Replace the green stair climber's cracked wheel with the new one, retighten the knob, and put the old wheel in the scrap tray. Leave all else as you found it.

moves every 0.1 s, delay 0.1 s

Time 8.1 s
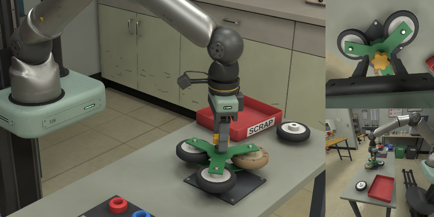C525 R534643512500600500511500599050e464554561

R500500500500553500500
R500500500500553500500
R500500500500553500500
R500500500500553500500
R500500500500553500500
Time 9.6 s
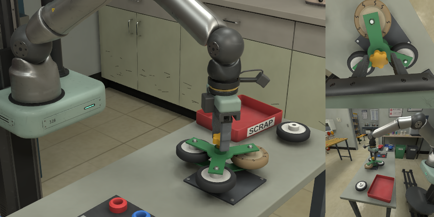C525 R534643512500600500500500400050e477558577

R500500500500546500500
R500500500500538500500
R500500500500527500500
R500500500500516500500
R500500500500508500500
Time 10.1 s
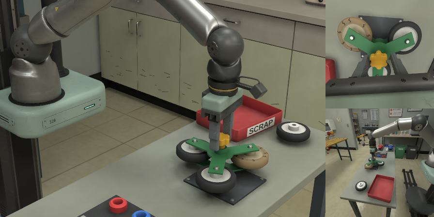C525 R534643513501600500443500418050e480559580

hold
hold
R500500500500499500460
R500500500500500500460
R500500500500500500460
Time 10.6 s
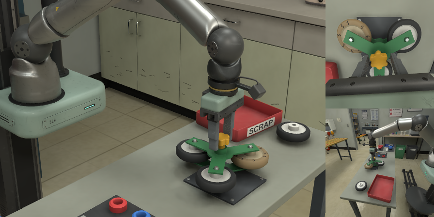C525 R535643513501600500440501420036e480560581

R499500498500500501490
R499500498499497501490
R499500498499484501490
R499500498499469501500
R499500498499457500500
